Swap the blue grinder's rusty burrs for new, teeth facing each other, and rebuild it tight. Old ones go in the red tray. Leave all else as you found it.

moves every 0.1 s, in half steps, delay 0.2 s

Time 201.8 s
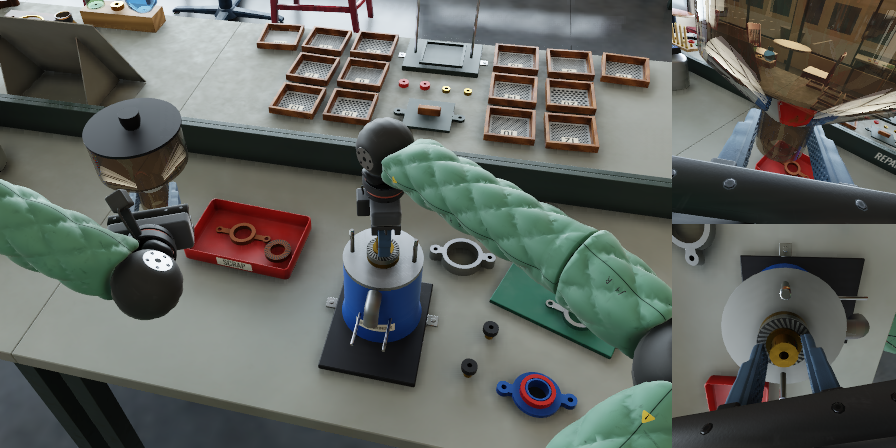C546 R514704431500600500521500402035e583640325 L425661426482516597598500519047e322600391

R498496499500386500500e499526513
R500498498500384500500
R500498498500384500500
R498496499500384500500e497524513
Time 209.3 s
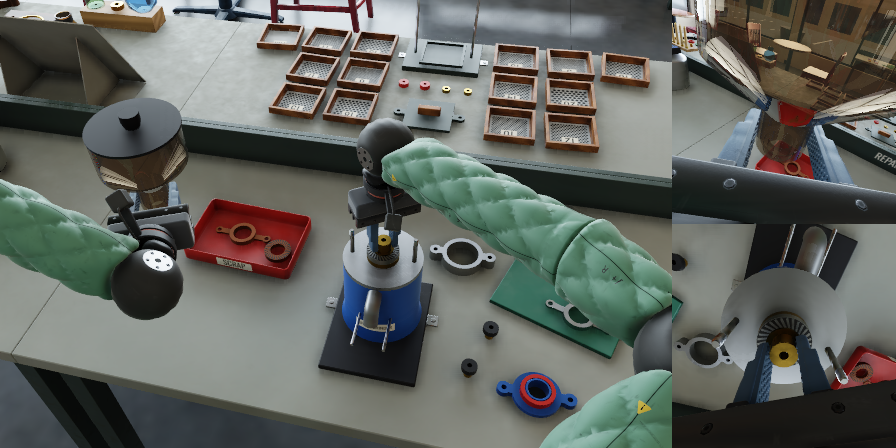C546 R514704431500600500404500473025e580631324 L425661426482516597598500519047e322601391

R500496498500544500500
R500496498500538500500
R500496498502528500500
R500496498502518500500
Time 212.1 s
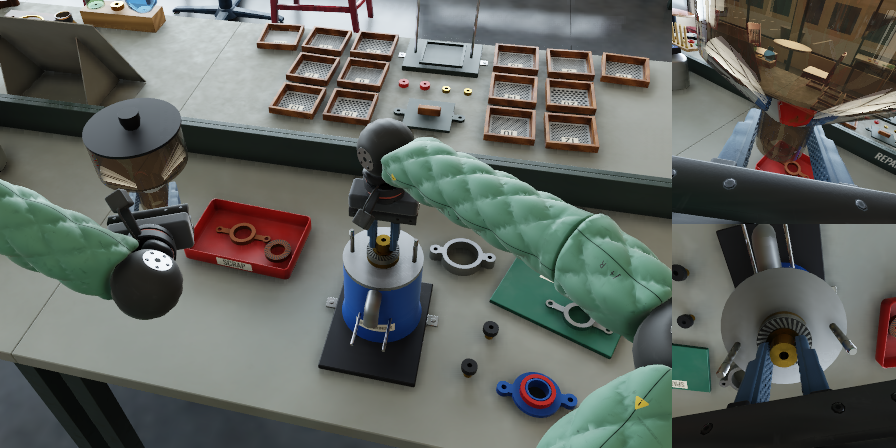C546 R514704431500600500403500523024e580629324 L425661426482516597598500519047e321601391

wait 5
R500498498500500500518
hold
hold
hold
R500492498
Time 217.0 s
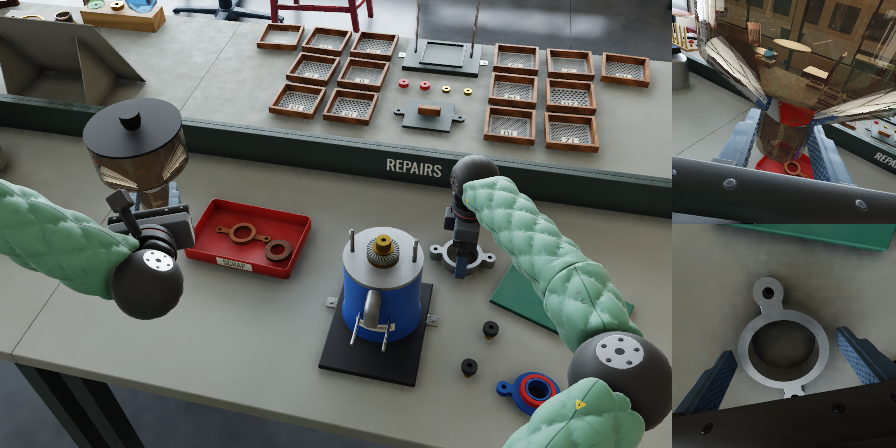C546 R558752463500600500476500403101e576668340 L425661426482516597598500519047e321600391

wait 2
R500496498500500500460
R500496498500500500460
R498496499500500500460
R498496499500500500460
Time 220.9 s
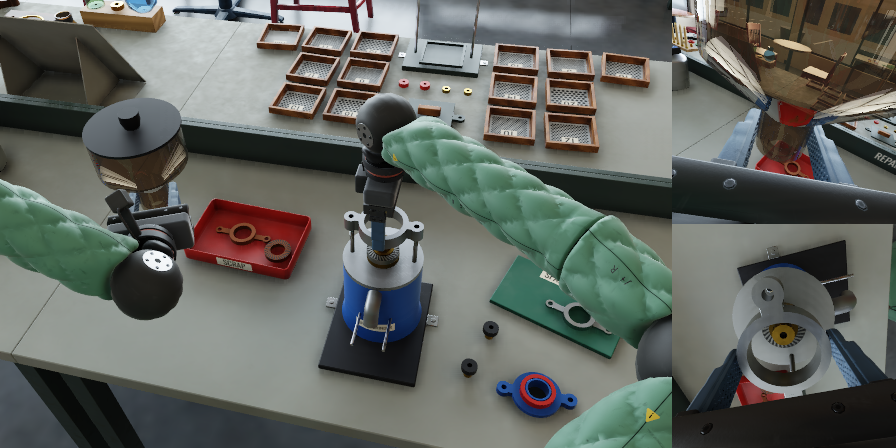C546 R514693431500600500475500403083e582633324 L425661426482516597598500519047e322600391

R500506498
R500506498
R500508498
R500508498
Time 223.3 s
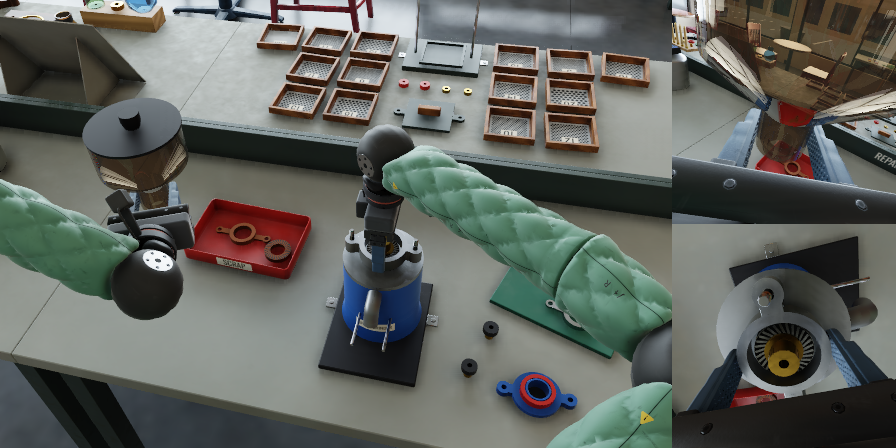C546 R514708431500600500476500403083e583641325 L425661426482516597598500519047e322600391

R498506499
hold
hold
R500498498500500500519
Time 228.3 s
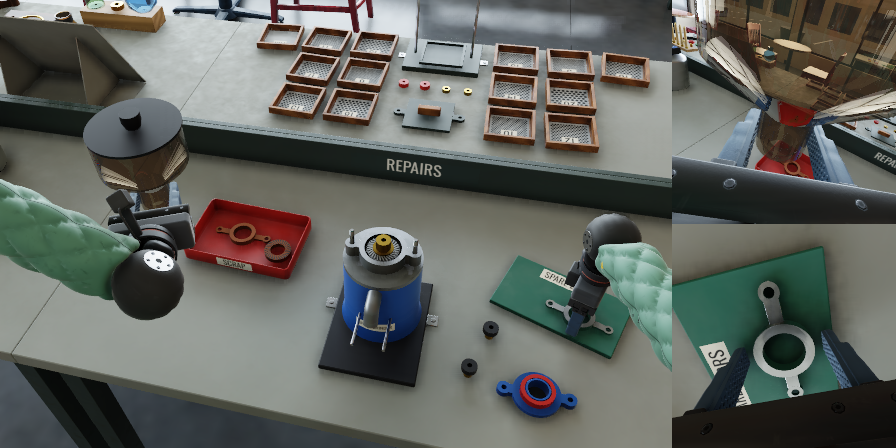C546 R607750422499600500442500418074e603666298 L425661425482516597598500519047e321601391

hold
hold
R498494499
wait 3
R498496499500500500460
R498496499500500500460
R498496499500500498460
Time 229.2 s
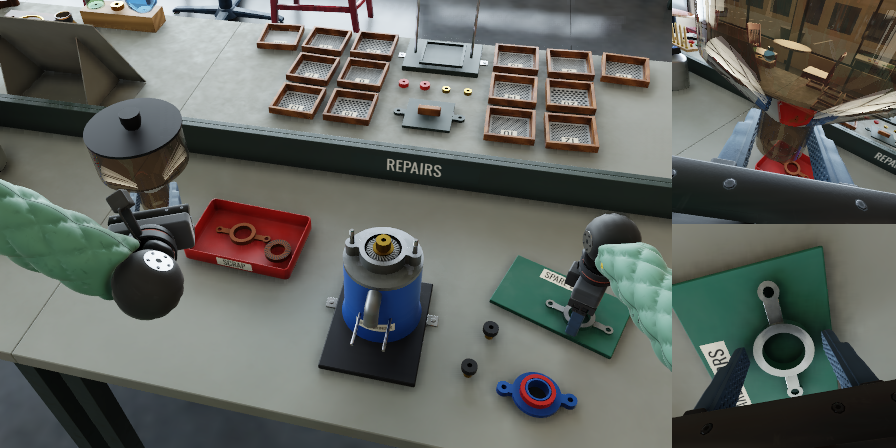C546 R607750422499600500442500418066e603665298 L425661425482516597598500519047e321601391

R498494499500500498490
R498484499500500500490
R498462499500500500490e493488514
R490438500500498500500e493478512
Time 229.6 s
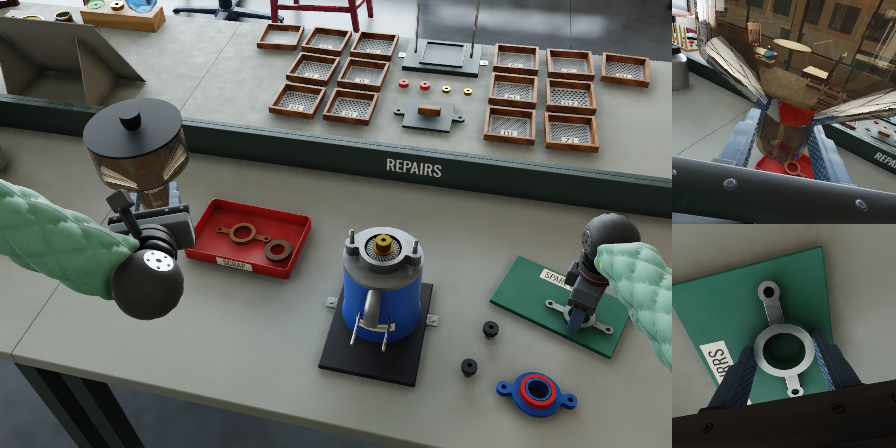C546 R607750422500600500442500418057e603665298 L425661426482516597598500519047e321601391

R474418502500494500500e493476512
R453414503500492500500e492474510
R435414505500492500500e490472517
R425422505500492500500e487472524
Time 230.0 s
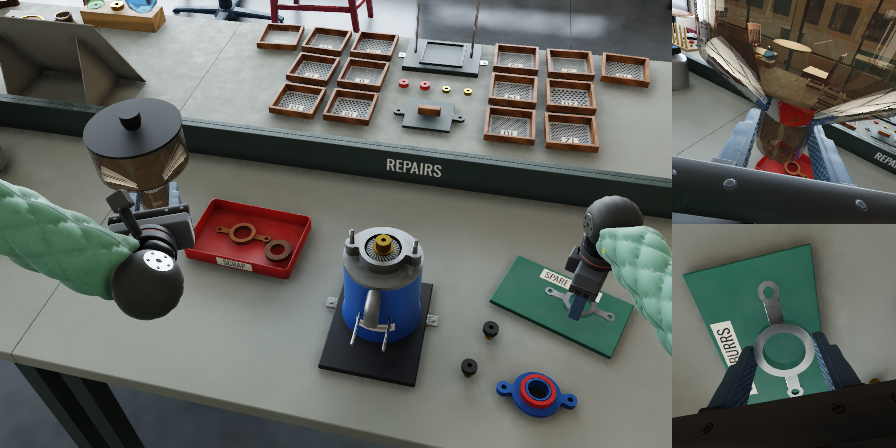C546 R601734423500600500446500416057e603659297 L425661425482516597598500519047e321601391

R419420506500492500500
R419420506500490500500
R419416506500490500500
R421422506500492500500
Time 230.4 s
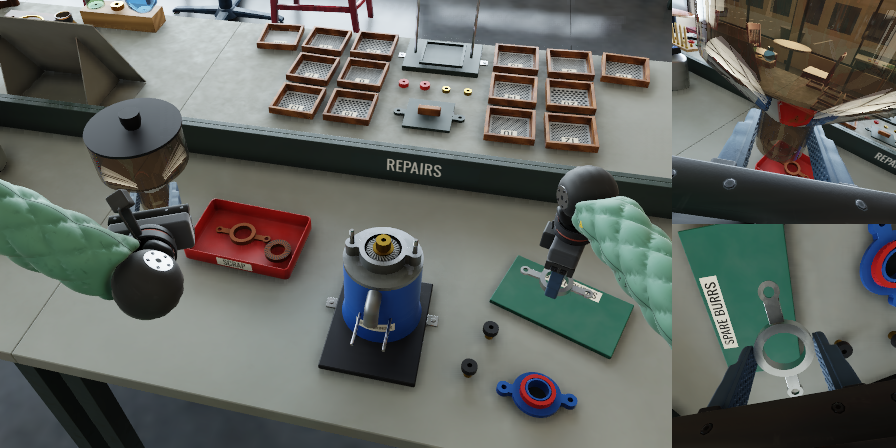C546 R587720424500600500451500413057e601652298 L425661426482516597598500519047e321601391

R419420506500492500500e479466532
R421422506500492500500
R419418506500490500500
R417424507500490500500
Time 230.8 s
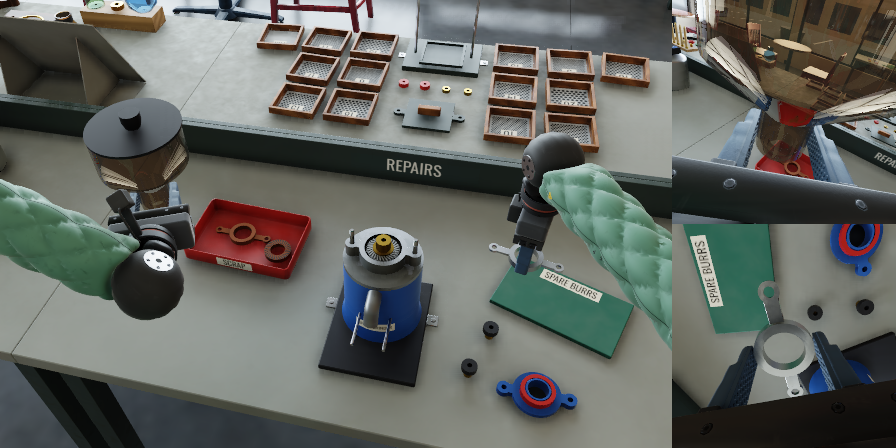C546 R569703426500600500457501410057e598644301 L425661425482516597598500519047e321601391

R413432506498492500500
R405446508500492500500e468472547
R401458509500490500500e466474549
R391470509500490500500e465480551
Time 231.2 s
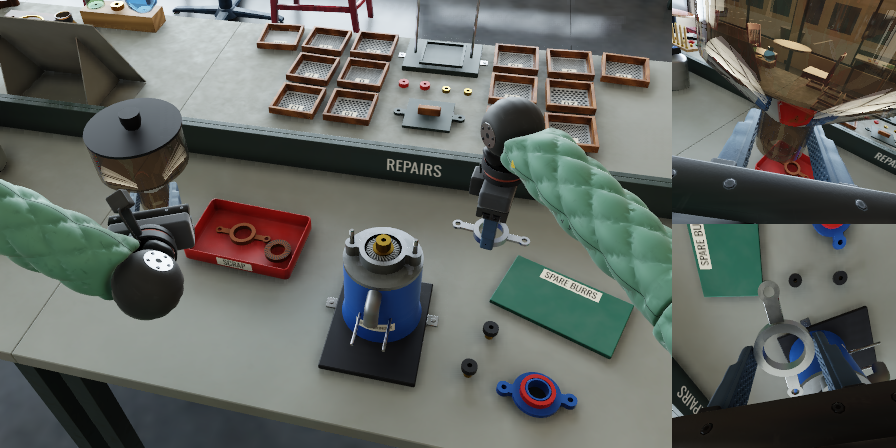C546 R551691428500600500463500407057e594638307 L425661425482516597598500519047e321601391

R391482507500492500500e464488556
R391490509500492500500e462490556
R389492509500490500500
R401498509500492500500
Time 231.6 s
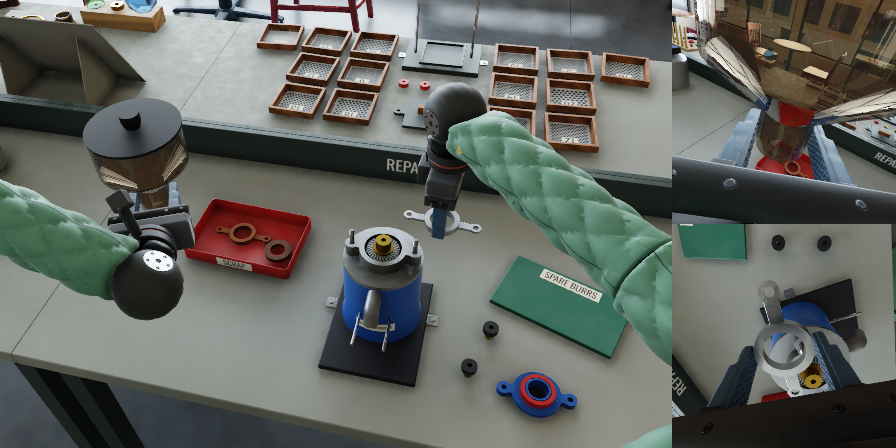C546 R529688430501600500469500405057e587633315 L425661425482516597598500519047e322601391

R421512506500492502500
R443524503500494502500
R469532499500494500500
R489524498
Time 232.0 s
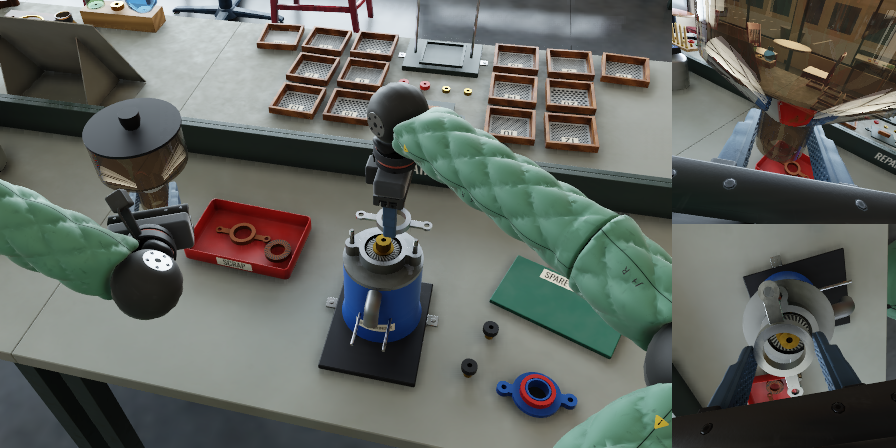C546 R515691431500600500473500404057e582633323 L425661426482516597598500519047e322601391

hold
R500500498
hold
hold
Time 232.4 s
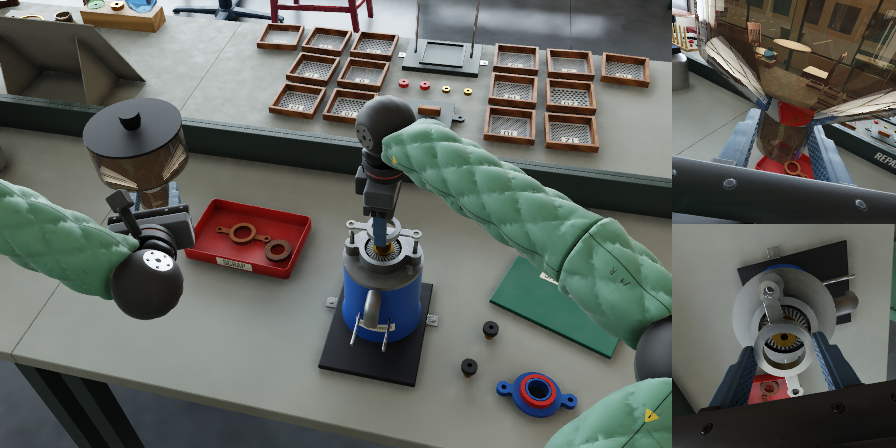C546 R514694431500600500475500403057e582635324 L425661425482516597598500519047e321601391

hold
hold
R499498496
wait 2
R500496498
hold
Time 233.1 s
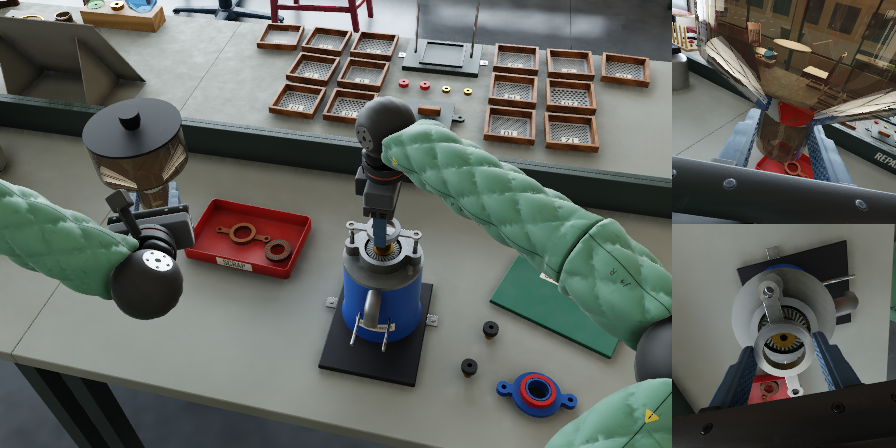C546 R514695431500600500475500403057e582635324 L425661426482516597598500519047e321601391

hold
R500500498500500502500
R500502498e494508512
R500506498e494506512
R498506499
R500508498
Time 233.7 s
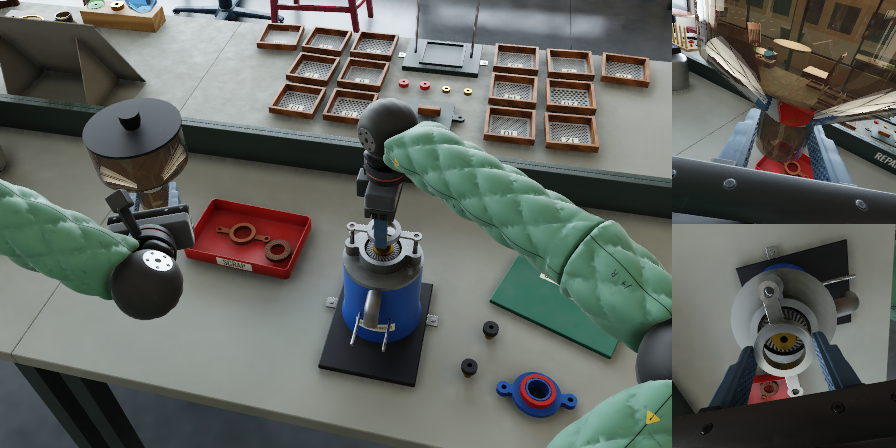C546 R514696431500600500475500403057e582635324 L425661426482516597598500519047e322601391

R500508498
R500508498
R499508496
R499508496
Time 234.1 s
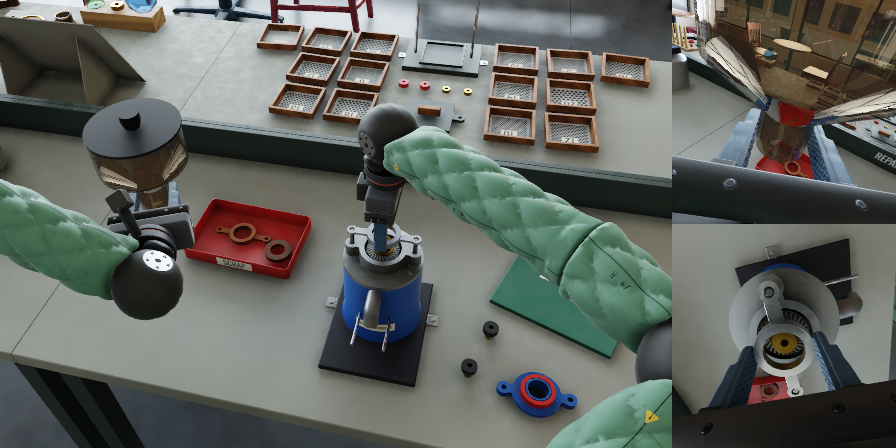C546 R514698431500600500475500403057e582636324 L425661426482516597598500519047e322600391

R498508499
R498508499
R500508498
R500508498
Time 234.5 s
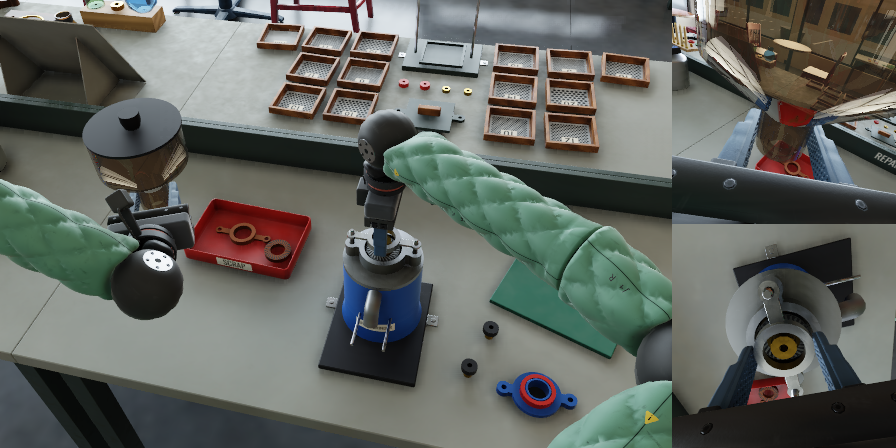C546 R514701431500600500475500403057e583637325 L425661426482516597598500519047e322600391

R500508498
R498508499
R500508498
R500508498
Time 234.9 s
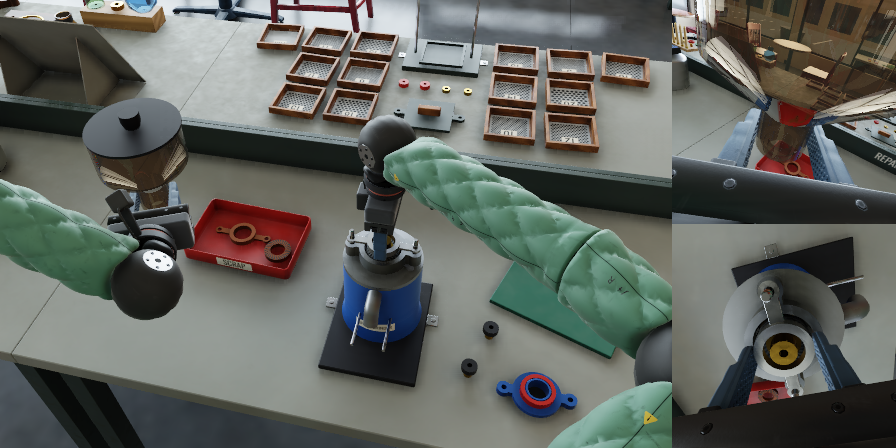C546 R514704431500600500475500403057e583638325 L425661426482516597598500519047e322600391

R500504498
hold
hold
R498498499500500500517
hold
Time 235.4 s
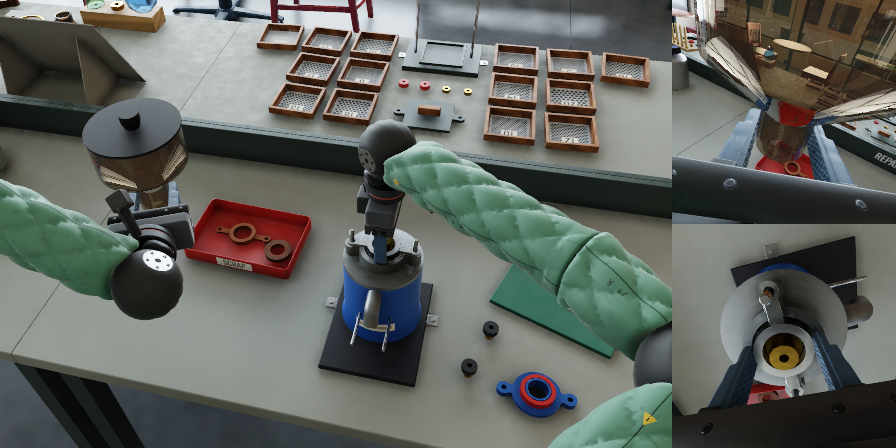C546 R514705431500600500475500403057e583639325 L425661425482516597598500519047e322600391

hold
hold
R500488498
R500466498
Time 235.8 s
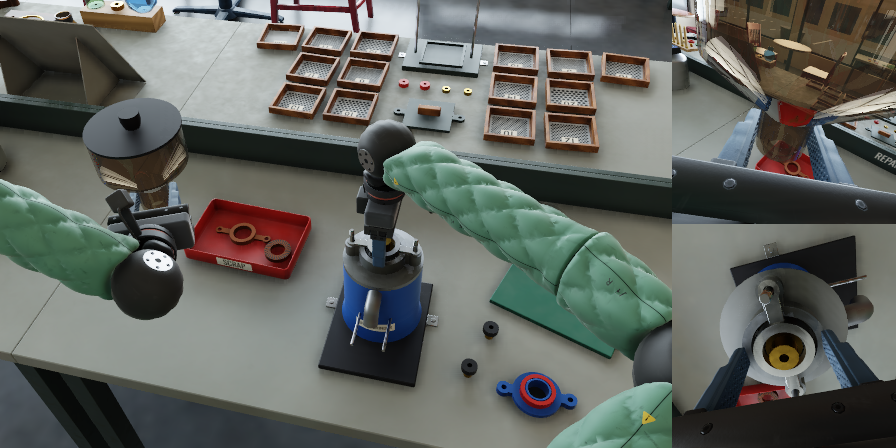C546 R514705431500600500475500403074e583639325 L425661426482516597598500519047e322600391

R501442498e489480505
R503426495e488472501
R511426487
R529444475
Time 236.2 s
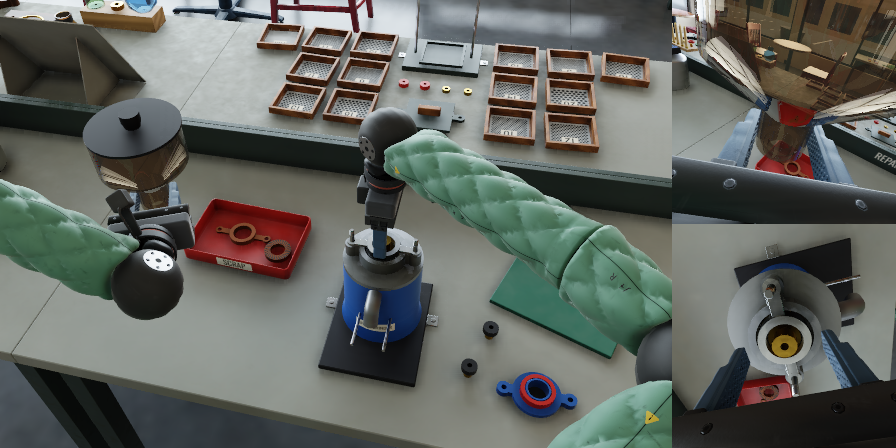C546 R514693431499600500475500403074e582635324 L425661425482516597598500519047e321601391

R552472459
R571492444
R585500435500500500528e548520433
R587504432e547518427
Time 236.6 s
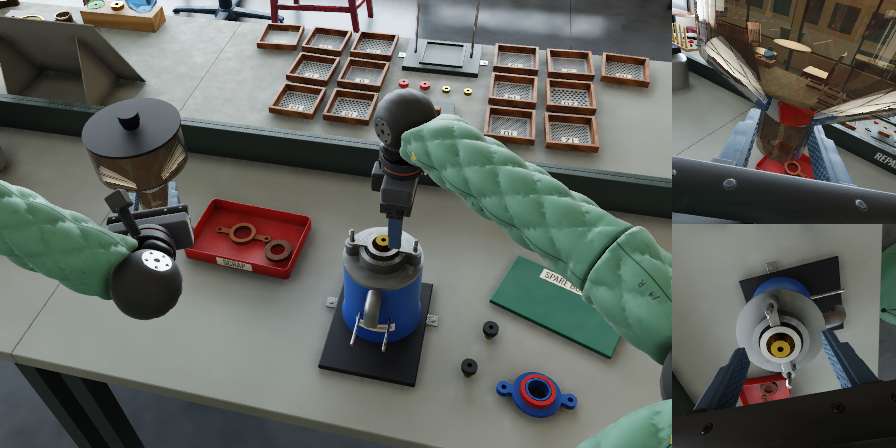C546 R526689422499600500475500403074e588634314 L425661426482516597598500519047e321601391

R587508432e543520428
R582522436
R578538439
R573556442
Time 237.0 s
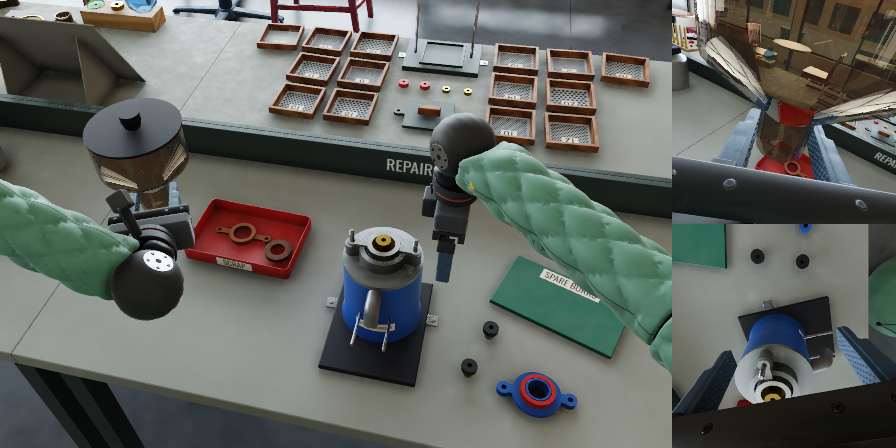C546 R542691411499600501475500403102e598638297 L425661425482516597598500519047e321601391

R564568450
R557578454e523538456
R554584457
R550580460
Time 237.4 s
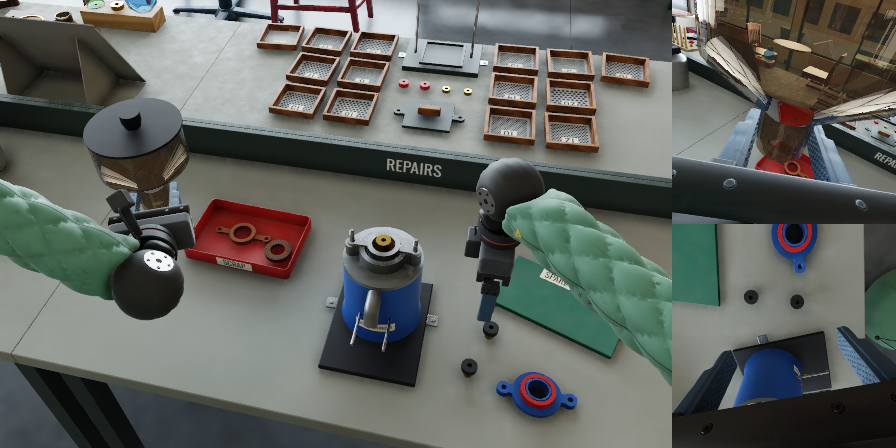C546 R558708399499600500475500403102e606647283 L425661425482516597598500519047e321601391

R552584457
R554584457
R552582459e512536464
R550580460e509530469
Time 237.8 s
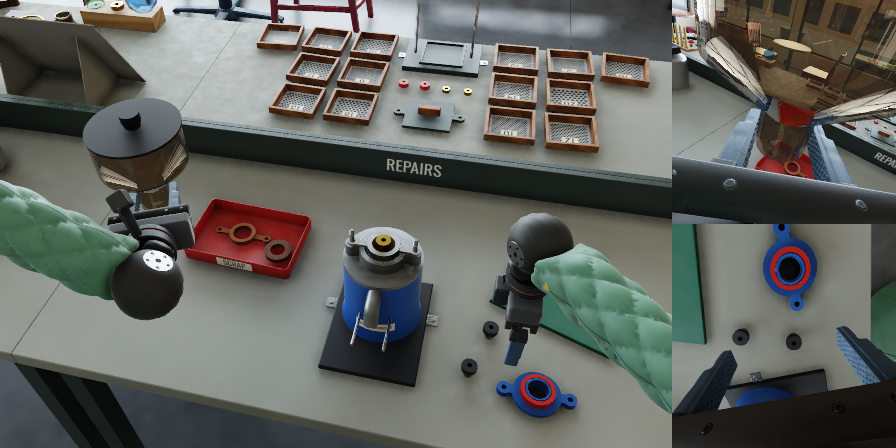C546 R569725390499600500475500403102e610656272 L425661425482516597598500519047e321601391

R545570463
R534554469
R522536480
R508514492
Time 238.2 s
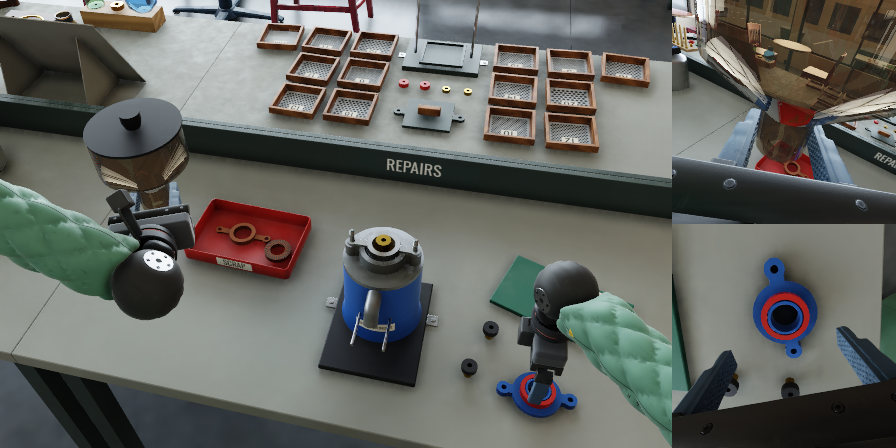C546 R578739384499600500475500403102e612661264 L425661425482516597598500519047e321601391

R501502496500500498500
hold
hold
hold
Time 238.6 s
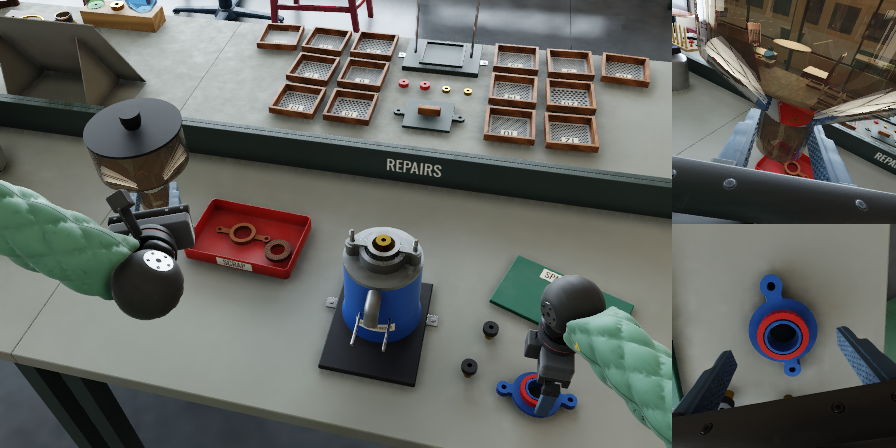C546 R578741383500600500475500403102e612662263 L425661425482516597598500519047e321601391

hold
R498496500
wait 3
R498512499
R498530500
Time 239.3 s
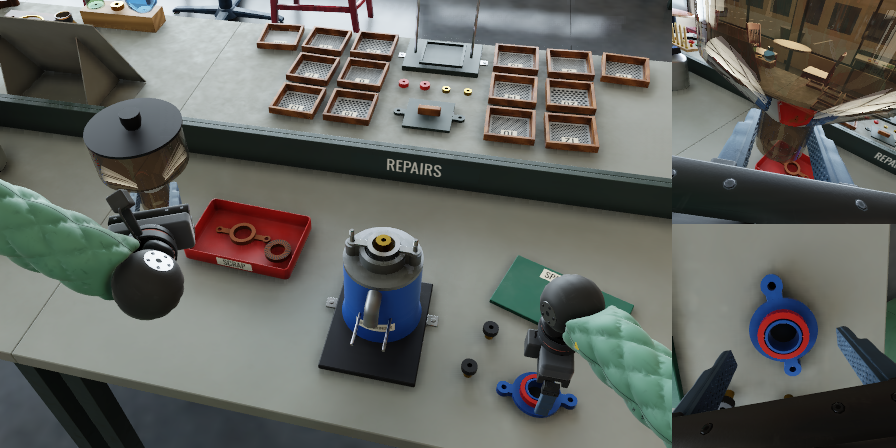C546 R578741383500600500475500403102e612662263 L425661425482516597598500519047e321601391

R498542500
R498540499
R498536499
R498528499
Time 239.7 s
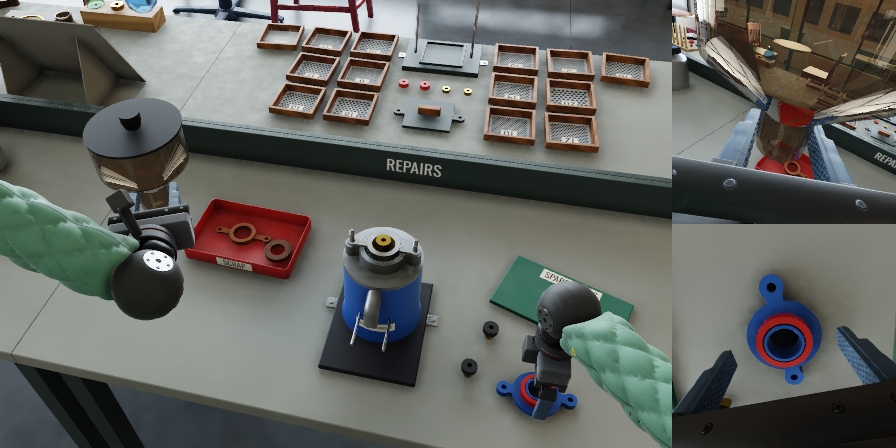C546 R578749384500600500475500403102e612665265 L425661426482516597598500519047e321601391

R498516499
hold
hold
hold
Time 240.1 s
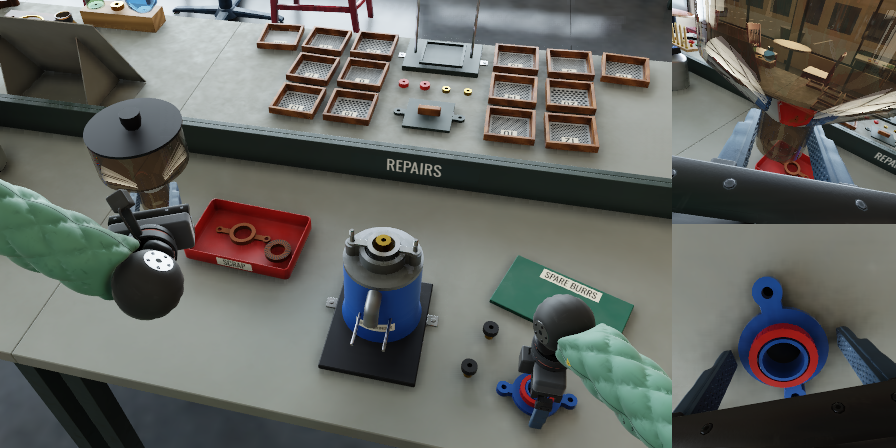C546 R578753383500600500475500403102e612666265 L425661425482516597598500519047e321601391

R498496499500500500460
R498496499500500500460
R498496499500500500460
R498496499500500500490
R498484499500500500490e498494511
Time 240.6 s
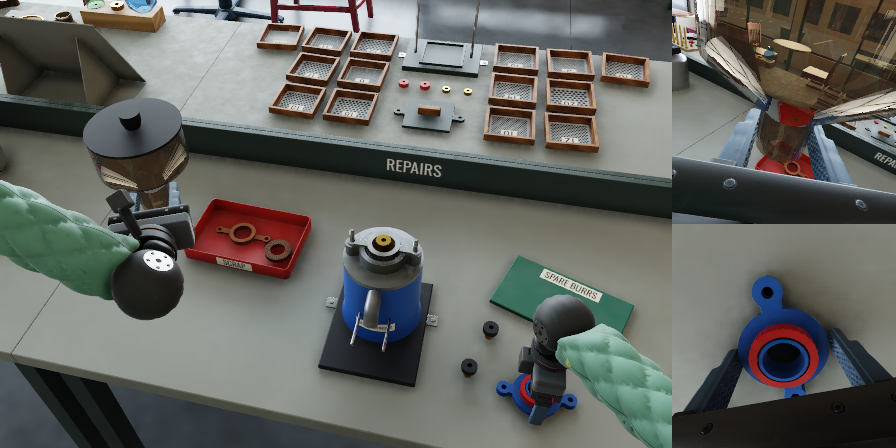C546 R578753383500600500475500403083e612666265 L425661425482516597598500519047e321601391

R498462500502500500490e499486504
R493436504e497482507
R480416511500500500500e495474515
R466404522
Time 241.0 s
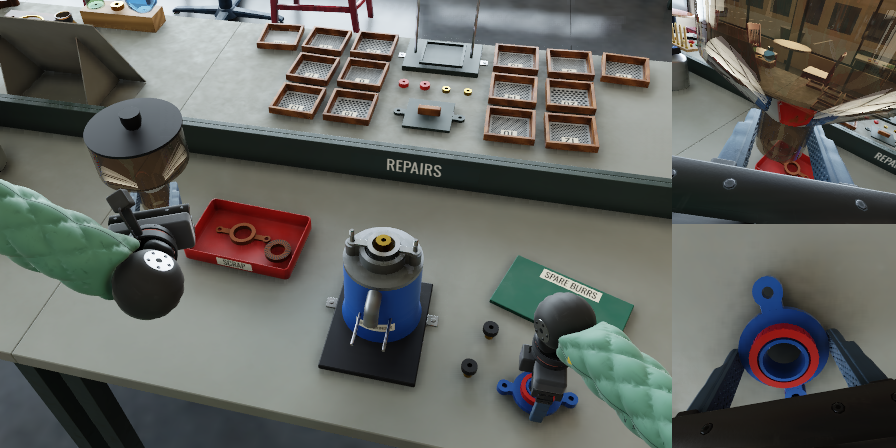C546 R578747384500600501475501403083e612664264 L425661425482516597598500519047e321601391

R454402531
R447406537
R447408537
R445406537e483458557
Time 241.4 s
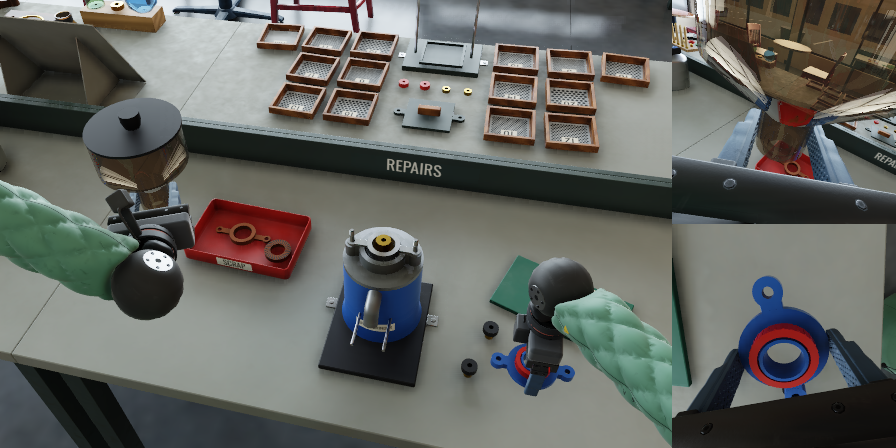C546 R571731389500600500475500403083e610657270 L425661425482516597598500519047e321601391

R445404537e479454560
R445406537e477456561
R445408537e475462561
R442410540e472458564
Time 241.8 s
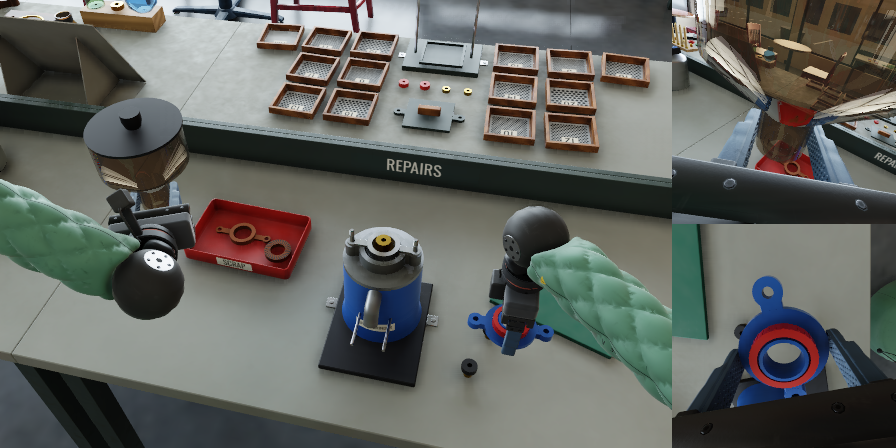C546 R559710398500600500475500403083e607648280 L425661425482516597598500519047e321601391

R438416543
R429426549
R421442556
R414460561e452472593
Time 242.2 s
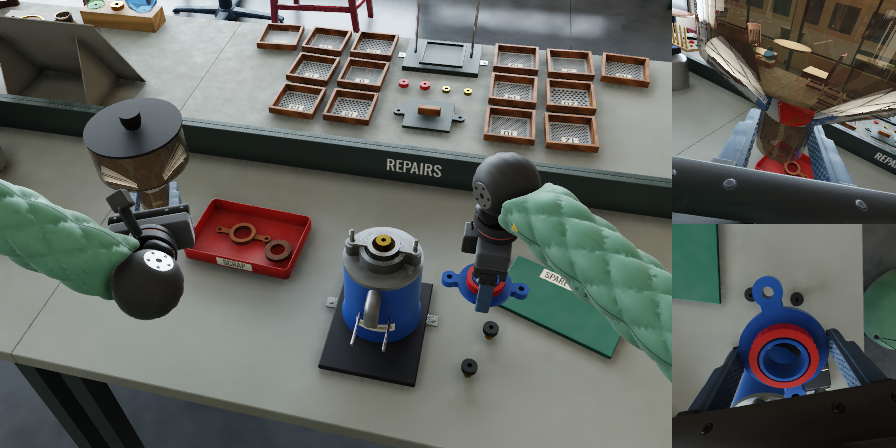C546 R547693407500600500475500403083e601640292 L425661425482516597598500519047e321601391

R410476564e447476597
R410486564e446482593
R410490562e442490596
R415498559e443494589
